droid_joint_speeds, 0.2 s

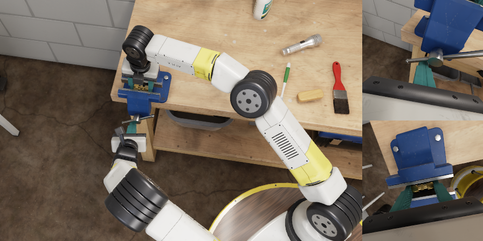R joints -6 60 29 46 148 -79 73, 766 37 113, 5 5 -100, -70 -71 -7, 51. L joints 17 42 6 114 117 30 16, 713 120 6, 65 -47 -60, -58 -81 0, 0. Camera 165 308 1261, 33 -24 -91, -59 -81 0

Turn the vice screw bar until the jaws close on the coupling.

[0.00, -0.01, 0.00, 0.01, 0.00, 0.00, 0.00, 0.62, 0.20, -0.24, 0.21, -0.24, -0.87, -0.27, 0.90, 1.00]
